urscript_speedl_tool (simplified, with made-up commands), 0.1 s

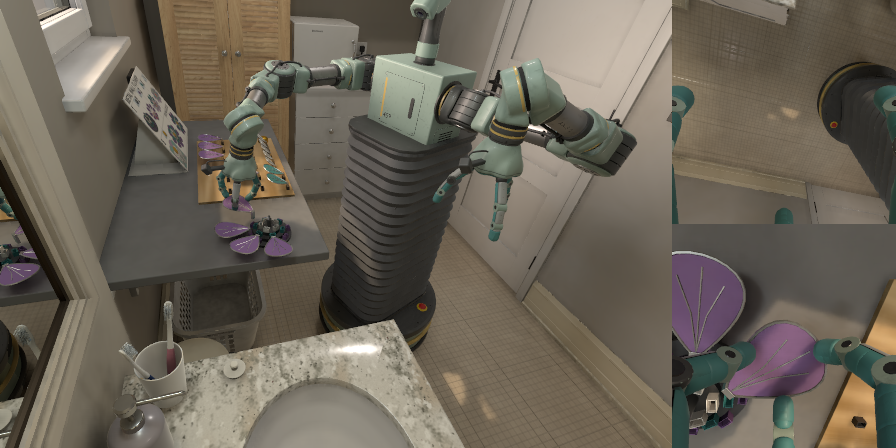R -236 559 879, -16 98 9, -8 -10 99, 52, tips 0 -33 146, 31 17 146, -30 17 146. L 321 369 607, 0 100 0, -89 0 46, 142, tips 0 82 147, 71 -41 147, -71 -41 147. Base. Camera 645, 5 58 81, 100 -9 0

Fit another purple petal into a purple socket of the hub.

right: speedl(in_tool([-0.002, -0.001, 0.027, 0.00, 0.00, 0.00]), a=5)
right: rq_move(188)
right: set_thumb([0.000, 0.000, 0.000])
right: set_index([0.000, 0.000, 0.000])
right: set_middle([0.000, 0.000, 0.000])
left: speedl(in_tool([0.000, 0.000, 0.000, 0.00, 0.00, 0.00]), a=5)
left: rq_move(0)
left: set_thumb([0.000, 0.000, 0.000])
left: set_index([0.000, 0.000, 0.000])
left: set_middle([0.000, 0.000, 0.000])
set_base([0.000, 0.000, 0.00])
